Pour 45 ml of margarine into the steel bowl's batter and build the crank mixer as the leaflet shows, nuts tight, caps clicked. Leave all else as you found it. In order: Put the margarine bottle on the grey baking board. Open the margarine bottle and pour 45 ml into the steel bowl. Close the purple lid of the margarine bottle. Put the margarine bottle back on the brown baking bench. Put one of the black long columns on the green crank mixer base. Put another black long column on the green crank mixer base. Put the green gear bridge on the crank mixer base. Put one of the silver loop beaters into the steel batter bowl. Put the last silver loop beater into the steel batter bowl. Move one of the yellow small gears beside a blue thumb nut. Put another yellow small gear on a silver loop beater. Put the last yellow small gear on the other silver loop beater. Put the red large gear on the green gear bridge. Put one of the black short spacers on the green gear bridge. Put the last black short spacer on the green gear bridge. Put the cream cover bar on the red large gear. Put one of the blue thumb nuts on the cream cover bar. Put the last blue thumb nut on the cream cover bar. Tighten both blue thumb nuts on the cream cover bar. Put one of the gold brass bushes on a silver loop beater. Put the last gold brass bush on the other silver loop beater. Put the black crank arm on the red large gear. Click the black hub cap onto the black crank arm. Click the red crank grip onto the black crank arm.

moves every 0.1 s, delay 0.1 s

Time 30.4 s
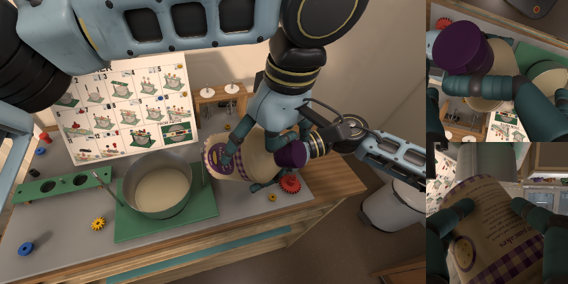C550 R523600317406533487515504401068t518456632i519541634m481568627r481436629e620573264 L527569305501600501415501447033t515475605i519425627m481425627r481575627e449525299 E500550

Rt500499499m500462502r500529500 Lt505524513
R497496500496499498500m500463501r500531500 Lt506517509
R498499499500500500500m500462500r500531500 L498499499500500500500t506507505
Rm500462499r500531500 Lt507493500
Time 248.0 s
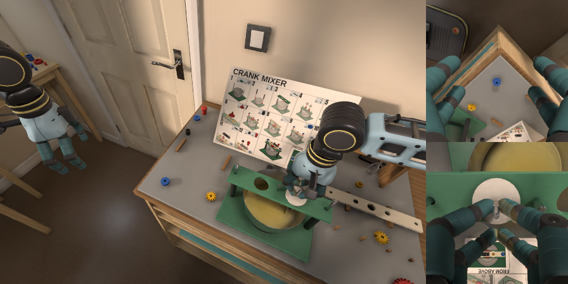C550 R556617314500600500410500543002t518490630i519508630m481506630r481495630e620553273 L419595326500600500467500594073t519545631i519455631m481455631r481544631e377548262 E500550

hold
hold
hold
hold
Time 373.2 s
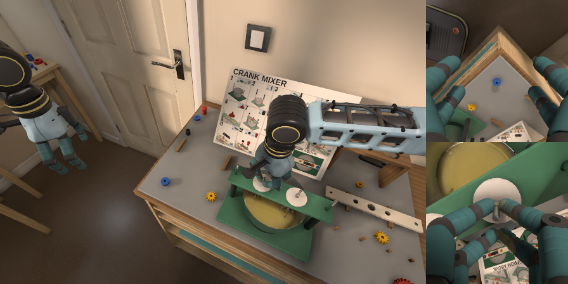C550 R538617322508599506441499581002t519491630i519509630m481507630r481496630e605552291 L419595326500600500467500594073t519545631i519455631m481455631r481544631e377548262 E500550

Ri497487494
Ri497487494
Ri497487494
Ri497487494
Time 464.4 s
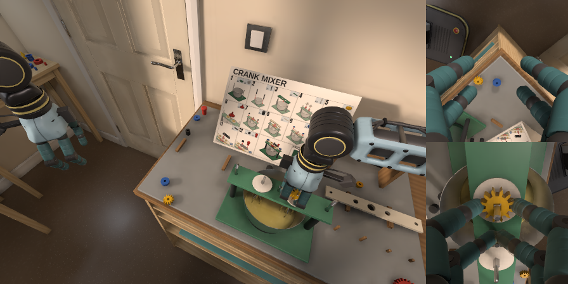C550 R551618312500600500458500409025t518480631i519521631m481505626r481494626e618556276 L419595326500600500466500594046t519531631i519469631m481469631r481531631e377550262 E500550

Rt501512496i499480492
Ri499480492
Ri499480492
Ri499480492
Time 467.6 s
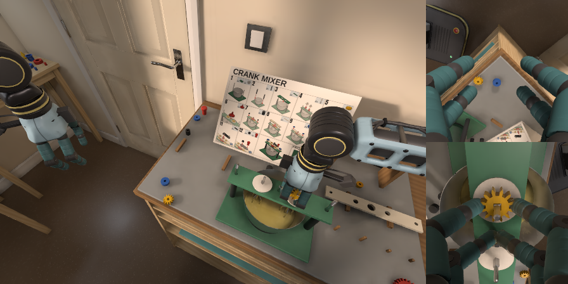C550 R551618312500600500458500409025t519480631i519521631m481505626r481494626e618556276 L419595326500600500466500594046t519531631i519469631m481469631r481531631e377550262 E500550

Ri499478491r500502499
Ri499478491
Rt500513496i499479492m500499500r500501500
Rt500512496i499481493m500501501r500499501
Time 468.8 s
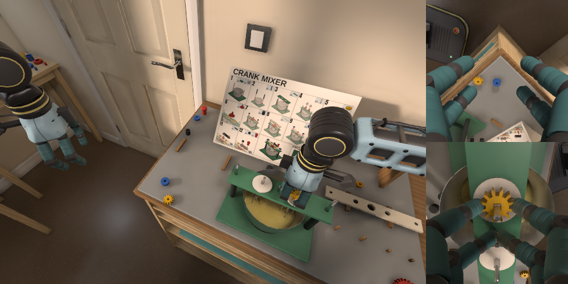C550 R551618311500600500458500409025t518480630i519521631m481505626r481495626e618556276 L419595326500600500466500594046t519531631i519469631m481469631r481531631e377550262 E500550

Ri499473488m500492496r500509496
Ri499473488
hold
hold
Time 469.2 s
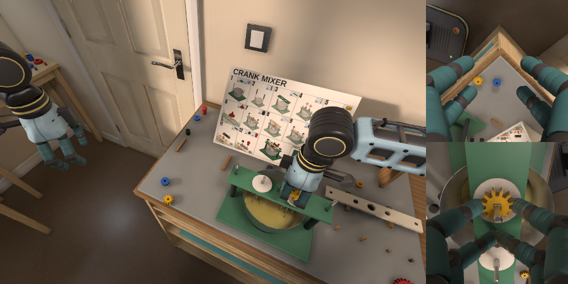C550 R551618311500600500458500409025t518480630i519521631m481505626r481495626e618556276 L419595326500600500466500594046t519531631i519469631m481469631r481531631e377550262 E500550

Rt501516494i499474489r500507496
Ri499475489m500493496
Rt500515495i499476490m500494497r500506497
hold
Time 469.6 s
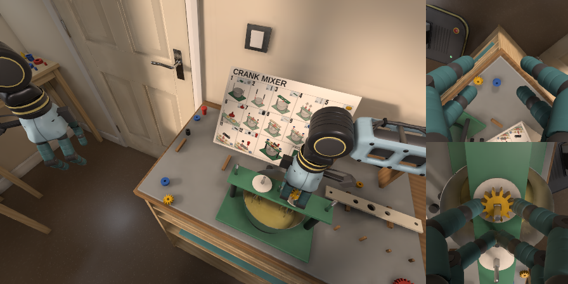C550 R551618312500600500458500409025t519480630i519521631m481505626r481495626e618556276 L419595326500600500466500594046t519531631i519469631m481469631r481531631e377550262 E500550

hold
hold
hold
hold
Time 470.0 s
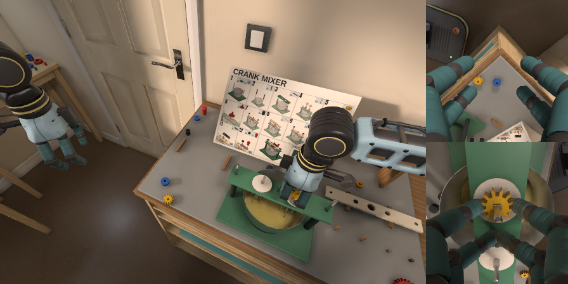C550 R551618312500600500458500409025t518480630i519521631m481505626r481495626e618556276 L419595326500600500466500594046t519531631i519469631m481469631r481531631e377550262 E500550

Rt501514495i499477490m500495497r500505497
Ri499477491m500495498
Ri499476490
Rt500515495i499475490m500494497r500507496
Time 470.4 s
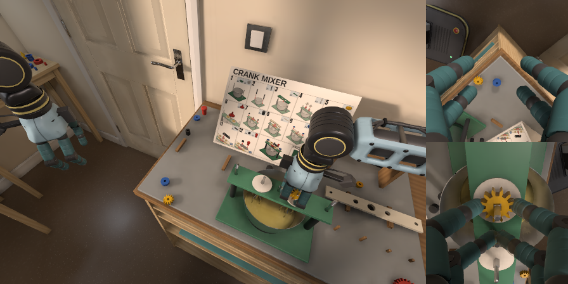C550 R551618312500600500458500409025t519480630i519521631m481505626r481495626e618556276 L419595326500600500466500594046t519531631i519469631m481469631r481531631e377550262 E500550

Ri499475490
Ri499475490
Ri499475490r500506497
Ri499476490
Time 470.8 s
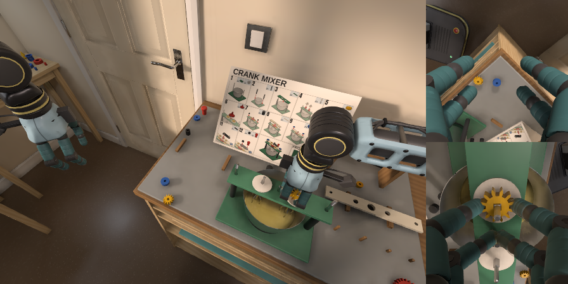C550 R551618311500600500458500409025t518480630i519521631m481505626r481495626e618556276 L419595326500600500466500594046t519531631i519469631m481469631r481531631e377550262 E500550

Ri499475490m500493497
Ri499475490
Ri499475490
Ri499476490m500494497
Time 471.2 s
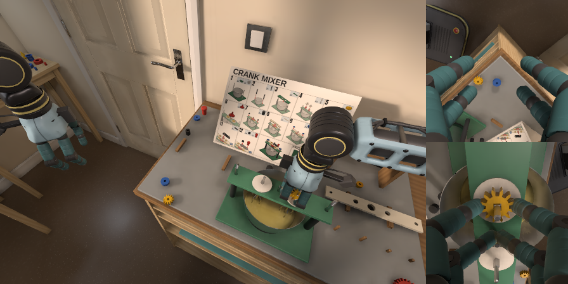C550 R551618312500600500458500409025t518480630i519521631m481505626r481495626e618556276 L419595326500600500466500594046t519531631i519469631m481469631r481531631e377550262 E500550

Ri498476490m500495497
Rt501514495i498477490r500505497
Ri498477491
Rt500515495i498476490r500506497
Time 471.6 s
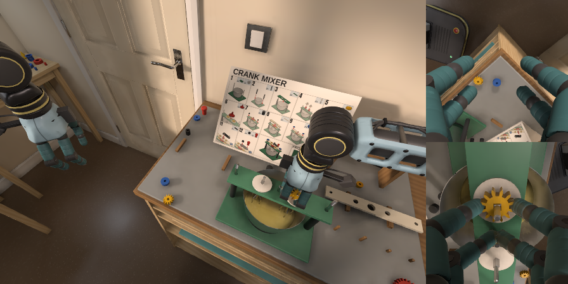C550 R551618312500600500458500409025t519480630i519521631m481505626r481495626e618556276 L419595326500600500466500594046t519531631i519469631m481469631r481531631e377550262 E500550

Rt500516494i498474489m500493496r500508496
Ri498474489m500492496
Ri498474489
Ri498474489
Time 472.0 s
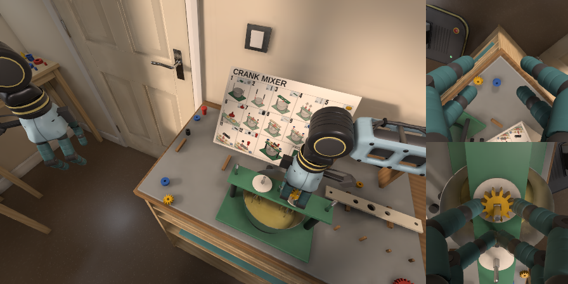C550 R551618311500600500458500409025t519480630i519521631m481505626r481495626e618556276 L419595326500600500466500594046t519531631i519469631m481469631r481531631e377550262 E500550

Ri498474489m500493496
Ri498474489
Ri498475489r500507496
Ri498475490
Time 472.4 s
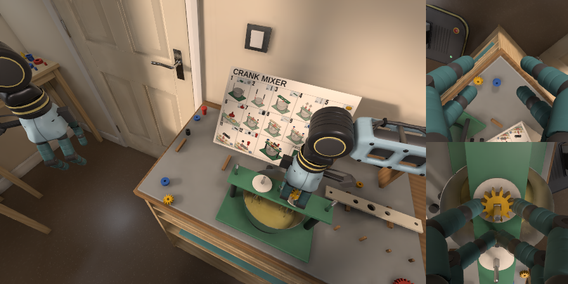C550 R551618312500600500458500409025t519480630i519521631m481505626r481495626e618556276 L419595326500600500466500594046t519531631i519469631m481469631r481531631e377550262 E500550

Ri498475489r500507496
Ri498474489m500492496r500509496
Rt500517494i498473488
Ri498473488m500492496r500509495
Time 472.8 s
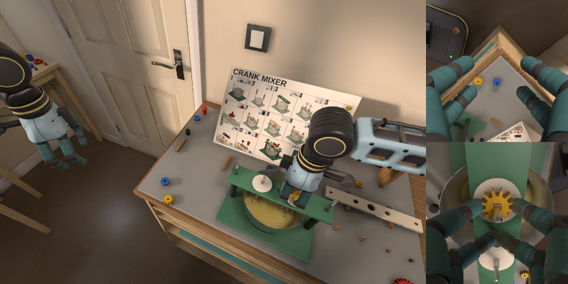C550 R551618311500600500458500409025t519480630i519521631m481505626r481495626e618556276 L419595326500600500466500594046t519531631i519469631m481469631r481531631e377550262 E500550

Rt500516494i498474488
Ri498474489m500492496r500508496
Rt501515495i498475490m500494497r500506497
Ri498475490
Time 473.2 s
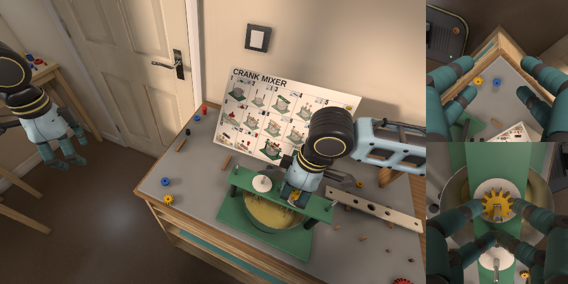C550 R551618312500600500458500409025t518480630i519521631m481505626r481494626e618556276 L419595326500600500466500594046t519531631i519469631m481469631r481531631e377550262 E500550

Ri498475490
Ri498476490
Ri498476490m500494497r500506497
Rt500514495i498477490m500495497
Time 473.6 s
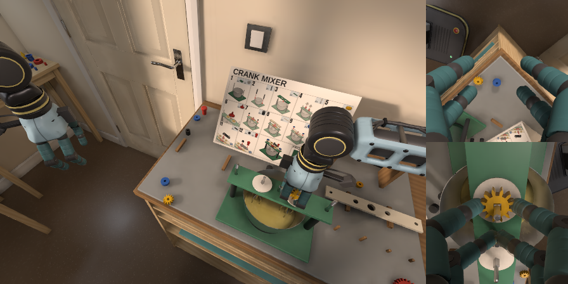C550 R551618312500600500458500409025t519480630i519521631m481505626r481495626e618556276 L419595326500600500466500594046t519531631i519469631m481469631r481531631e377550262 E500550

Ri498477490
Ri498476490
Rt500515495i498475490m500493497r500507496
Rt500516495i498474489m500493496r500508496
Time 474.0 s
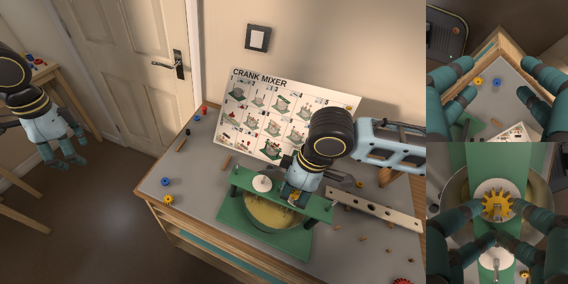C550 R551618312500600500458500409025t519480630i519521631m481505626r481495626e618556276 L419595326500600500466500594046t519531631i519469631m481469631r481531631e377550262 E500550

Ri498474489m500492496
Ri498475489m500493496r500507496
Rt501515495i498476490m500494497r500506497
Rt501514495i498477491m500495498r500505497
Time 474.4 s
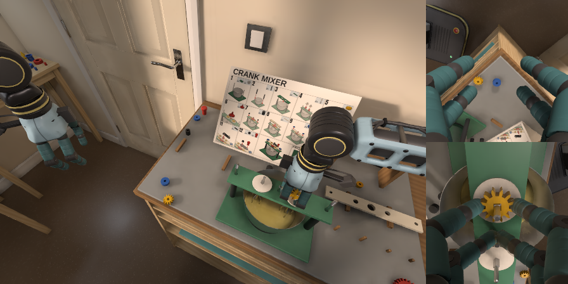C550 R551618312500600500458500409025t518480631i519521631m481505626r481495626e618556276 L419595326500600500466500594046t519531631i519469631m481469631r481531631e377550262 E500550

Ri498478491m500496498r500504498
Rt500513496i498479492
Ri498479492m500497498
Ri498479492
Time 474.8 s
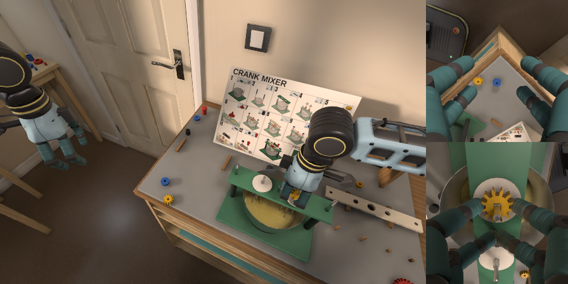C550 R551618312500600500458500409025t519480631i519521631m481505626r481495626e618556276 L419595326500600500466500594046t519531631i519469631m481469631r481531631e377550262 E500550

Ri498479492r500504498
Ri498478492m500496498
Ri498478492r500505498
Rt500514495i498478491m500495498
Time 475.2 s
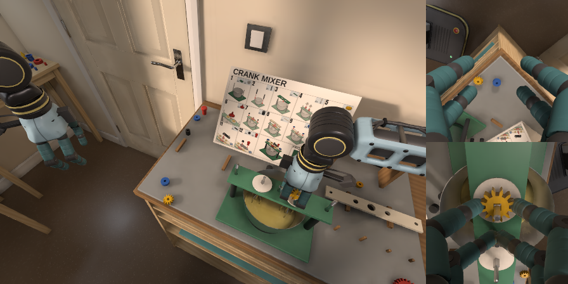C550 R551618312500600500458500409025t519480631i519521631m481505626r481495626e618556276 L419595326500600500466500594046t519531631i519469631m481469631r481531631e377550262 E500550

Ri498478491
Ri498478492
Rt501513496i498478492m500496498r500504498
Ri498479492m500497498
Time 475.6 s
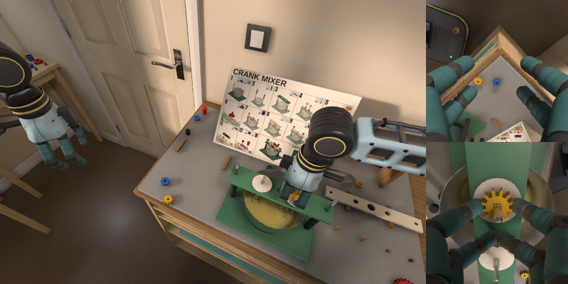C550 R551618312500600500458500409025t519480631i519521631m481505626r481495626e618556276 L419595326500600500466500594046t519531631i519469631m481469631r481531631e377550262 E500550

Rt501512496i498480492r500503498
Ri498480492m500498499
Ri498479492m500497499
Rt500514496i498477491m500496498r500505498
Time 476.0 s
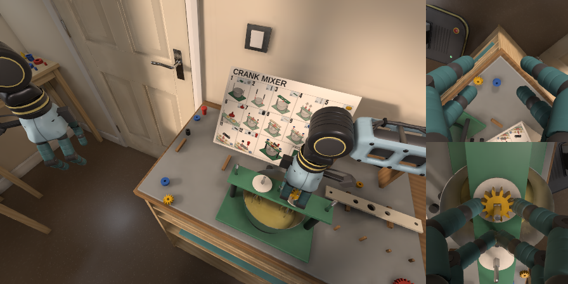C550 R551618312500600500458500409025t519480631i519521631m481505626r481495626e618556276 L419595326500600500466500594046t519531631i519469631m481469631r481531631e377550262 E500550

Ri498477491m500495498
Ri498477492
Rt500513496i498479492m500497498r500504498
Rt500511496i498481493m500499499r500502499
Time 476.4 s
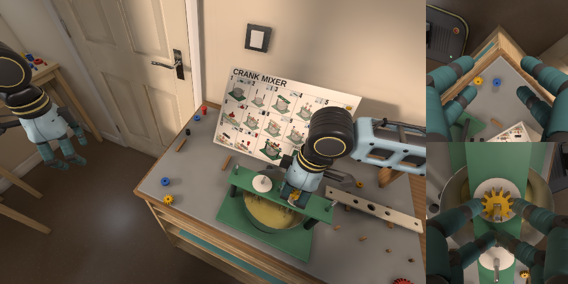C550 R551618312500600500458500409025t519480631i519521631m481505626r481495626e618556276 L419595326500600500466500594046t519531631i519469631m481469631r481531631e377550262 E500550

Rt500509497i498484494m500501500r500499500
Ri498484495m500502501
Rt500510497i498483494m500499500r500500499
Rt500513496i498479492m500494497r500506497
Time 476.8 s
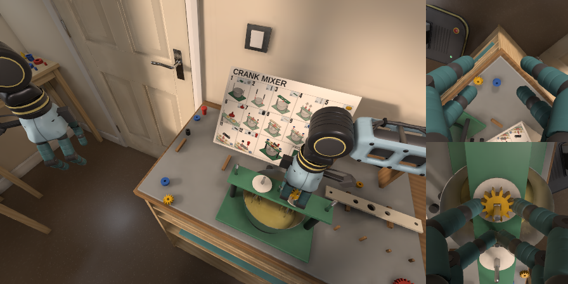C550 R551618312500600500458500409026t519480631i519521631m481507626r481493626e618556276 L419595326500600500466500594046t519531631i519469631m481469631r481531631e377550262 E500550

Rt500515495i498476491m500491496r500509496
Ri498476490m500492496
Ri498476490m500494497r500506497
Rt501514496i498478492m500496498r500505498
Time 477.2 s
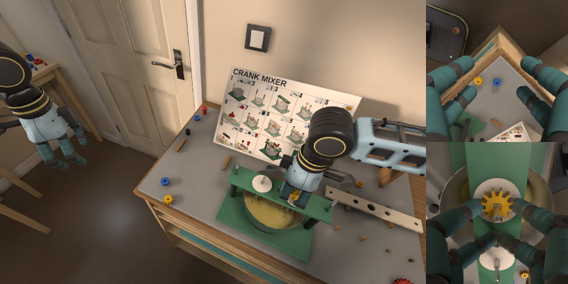C550 R551618312500600500458500409025t518480631i519521631m481505626r481495626e618556276 L419595326500600500466500594046t519531631i519469631m481469631r481531631e377550262 E500550

Rt501513496i498479492m500497498r500503498
Rt501512496i498480493m500498499r500502499
Rt500511497i498482494m500499500r500501500
Ri498482494
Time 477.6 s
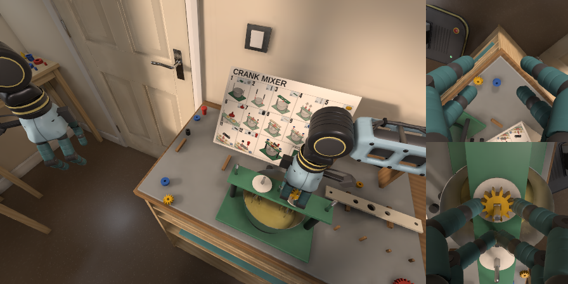C550 R551618312500600500458500409025t519480631i519521631m481505626r481495626e618556276 L419595326500600500466500594046t519531631i519469631m481469631r481531631e377550262 E500550

Ri498482494
Rt500510497i498484494m500501500r500500499
Rt501509497i498485495r500499500
Rt501508498i498486496m500502501r500498501
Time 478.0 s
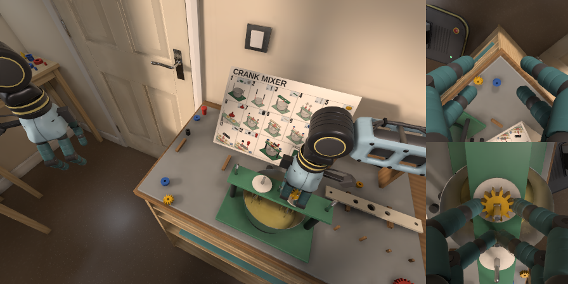C550 R551618312500600500458500409026t519480631i519521631m481506626r481494626e618556276 L419595326500600500466500594046t519531631i519469631m481469631r481531631e377550262 E500550

Rt500509498i498484495m500499500r500501500
Rt500512496i498481493m500495497r500506497
Ri498481493m500495497r500506497
Rt500511497i498483494m500497499r500503499
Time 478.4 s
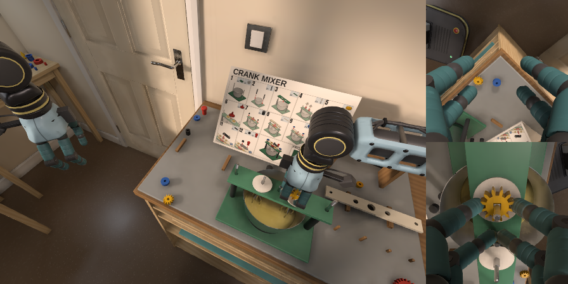C550 R551618312500600500458500409026t519480631i519521631m481506626r481494626e618556276 L419595326500600500466500594046t519531631i519469631m481469631r481531631e377550262 E500550

Ri498482494
Ri498482494
Rt500510497i498483494m500498499r500501499
Rt500509498i498485495m500501500r500499500
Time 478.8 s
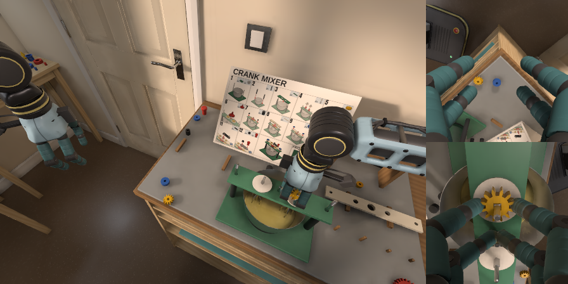C550 R551618312500600500458500409026t519480631i519521631m481506626r481494626e618556276 L419595326500600500466500594046t519531631i519469631m481469631r481531631e377550262 E500550

Rt500508498i498487496m500502501r500498501
Rt500507498i498488496m500503501r500498501
Ri498488496m500501500r500499500
Ri498487496m500501500r500501499
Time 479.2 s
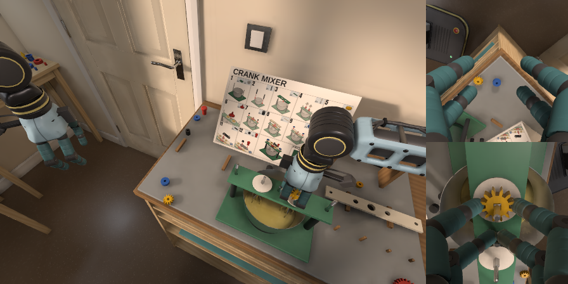C550 R551618312500600500458500409026t519479631i519522631m481508627r481492627e618556276 L419595326500600500466500594046t519531631i519469631m481469631r481531631e377550262 E500550

Rt500509497i497485495m500499499
Rt500510497i498483494m500497499r500503499
Rt500512496i498481493m500495498r500504498
Rt500513495i498478492m500493497r500506497
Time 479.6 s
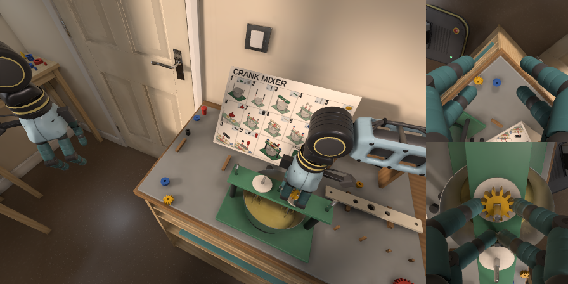C550 R551618312500600500458500409026t519480631i519522631m481507626r481493627e618556276 L419595326500600500466500594046t519531631i519469631m481469631r481531631e377550262 E500550

Rt500513496i498479492m500496498r500505498
Rt500512496i498480493m500498499r500503499
Ri498480493r500502500
Ri498480493r500501500
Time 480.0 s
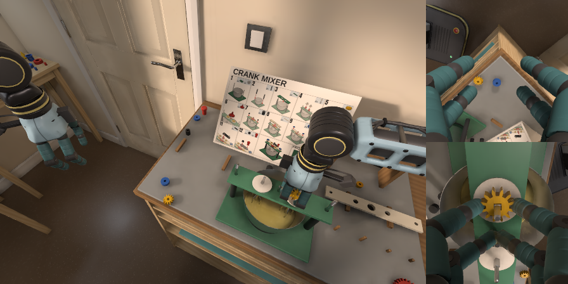C550 R551618311500600500458500409025t518480631i519522631m481505626r481495626e618556276 L419595326500600500466500594046t519531631i519469631m481469631r481531631e377550262 E500550

Rt501511497i498481493
Ri498481494m500499500
Ri498482494r500500499
Rt500510497i497483494m500501500r500499500
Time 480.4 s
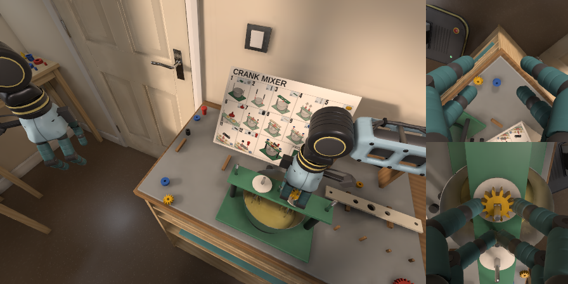C550 R551618312500600500458500409026t519480631i519521631m481506626r481494626e618556276 L419595326500600500466500594046t519531631i519469631m481469631r481531631e377550262 E500550

Rt500509497i497484494m500501500
Ri497484495r500499501
Rt500511497i498482494m500498499r500502500
Rt500513496i498479492m500495498r500505498
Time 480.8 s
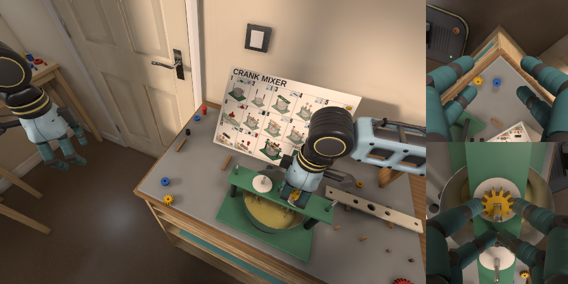C550 R551618312500600500458500409026t519480631i519521631m481507627r481493627e618556276 L419595326500600500466500594046t519531631i519469631m481469631r481531631e377550262 E500550

Ri498479492r500506497
Ri498480492r500504498
Rt500511496i498481493m500499499r500501499
Rt500511497i498482494m499500500
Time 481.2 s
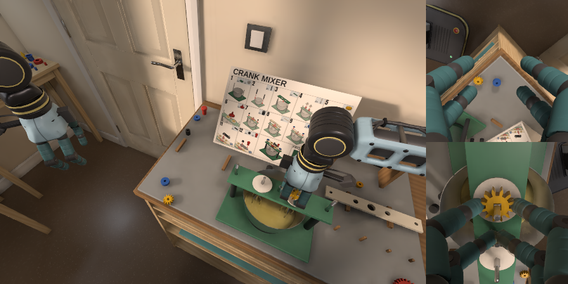C550 R551618312500600500458500409025t519480631i519521631m481505626r481494626e618556276 L419595326500600500466500594046t519531631i519469631m481469631r481531631e377550262 E500550

Ri498482494
Rt500512496i498480493m500498499r500503499
Ri498480493m500497499
Ri498480493r500502499
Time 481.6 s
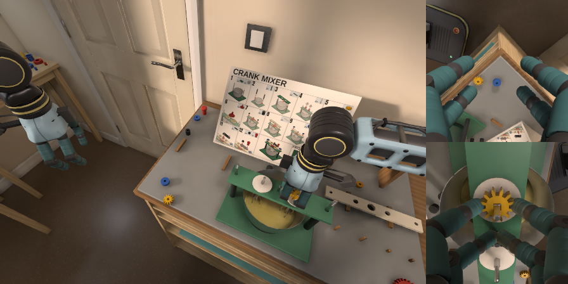C550 R551618312500600500458500409025t519480631i519521631m481506626r481494626e618556276 L419595326500600500466500594046t519531631i519469631m481469631r481531631e377550262 E500550

Ri498480493m500498499
Ri498481493
Rt500511497i498481494m500499500r500501500
Ri498481493
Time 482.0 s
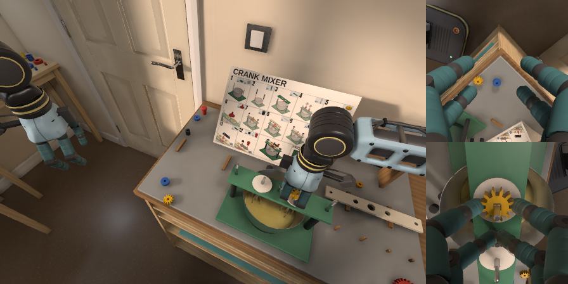C550 R551618312500600500458500409025t519480631i519521631m481506626r481494626e618556276 L419595326500600500466500594046t519531631i519469631m481469631r481531631e377550262 E500550

Ri498481493
Ri497482494r500501500
Rt501510497i497484495m500501500r500499500
Rt501509497i497485495m500502500r500498500
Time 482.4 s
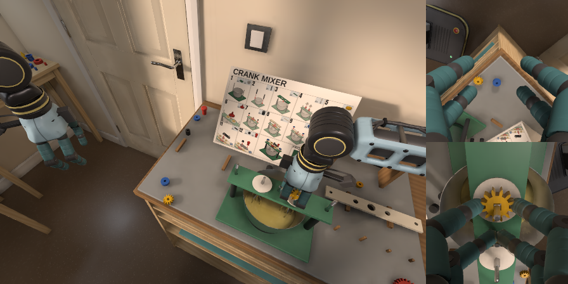C550 R551618312500600500458500409026t519480631i519521631m481506627r481493627e618556276 L419595326500600500466500594046t519531631i519469631m481469631r481531631e377550262 E500550

Rt500508498i497486496m500502501r500498501
Rt500509498i497484495m500499500r500501500
Rt500513496i498480492m500494497r500506497
Ri498480493
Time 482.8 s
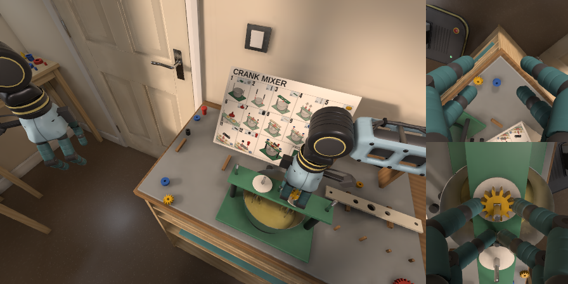C550 R551618311500600500458500409026t519480631i519521631m481507627r481493627e618556276 L419595326500600500466500594046t519531631i519469631m481469631r481531631e377550262 E500550

Rt500511497i498482494m500498499r500503499
Rt500510497i497483494m500501500r500499500
Ri497484495m500502501r500499501
Rt500509497i497484495
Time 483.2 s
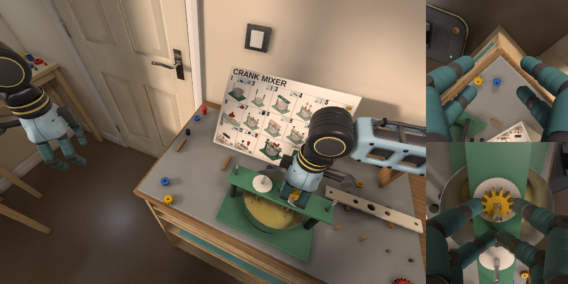C550 R551618312500600500458500409026t519480631i519521631m481506626r481493627e618556276 L419595326500600500466500594046t519531631i519469631m481469631r481531631e377550262 E500550

Rt500510497i497483495m500499500r500501500
Ri498483494r500502499
Ri498483494
Ri498484494r500501499
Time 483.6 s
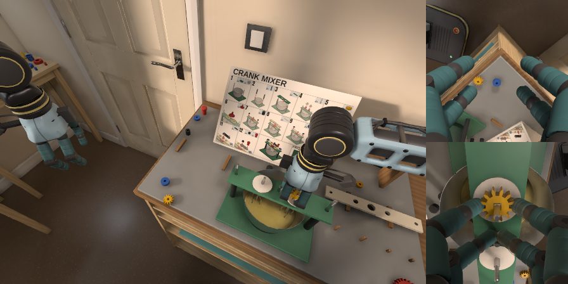C550 R551618312500600500458500409026t519480631i519521631m481507627r481493627e618556276 L419595326500600500466500594046t519531631i519469631m481469631r481531631e377550262 E500550

Ri497484495m500499500
Ri497484495
Ri498484495
Ri497484494
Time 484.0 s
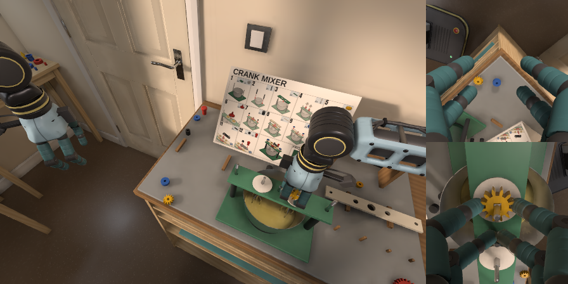C550 R551618312500600500458500409026t519480631i519521631m481507627r481493627e618556276 L419595326500600500466500594046t519531631i519469631m481469631r481531631e377550262 E500550

Rt500509497i497485495m500500499r500500501
Ri497485495
Ri497485495
Rt500511497i498482494m500497499r500503498
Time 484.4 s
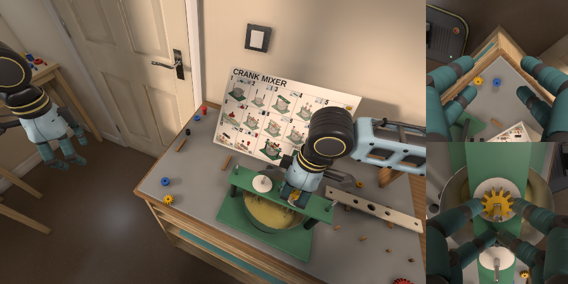C550 R551618312500600500458500409026t519480631i519521631m481507627r481492628e618556276 L419595326500600500466500594046t519531631i519469631m481469631r481531631e377550262 E500550

Rt500512496i498481493m500496498r500505497
Ri498481493
Ri498481493m500497499r500503499
Rt500513496i498479492m500497499r500503499
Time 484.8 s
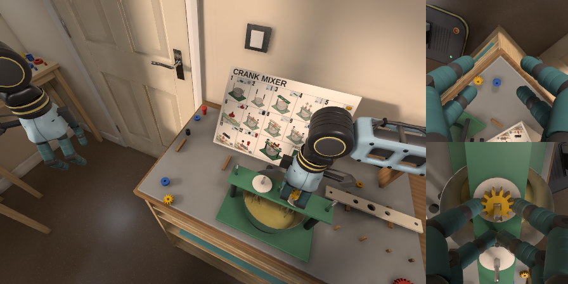C550 R551618312500600500458500409025t519480631i519521631m481506626r481494626e618556276 L419595326500600500466500594046t519531631i519469631m481469631r481531631e377550262 E500550

Ri498479492
Ri498479492
Rt500512496i498480492m500498499r500502499
Ri498480492
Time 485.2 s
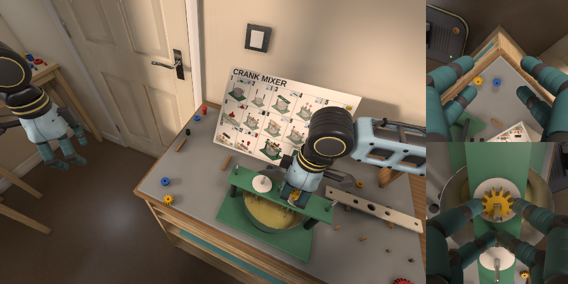C550 R551618312500600500458500409025t519480631i519521631m481506626r481494626e618556276 L419595326500600500466500594046t519531631i519469631m481469631r481531631e377550262 E500550

Ri498481493m500499500r500501500
Ri498481493
Ri498481493r500501499
Ri498481493
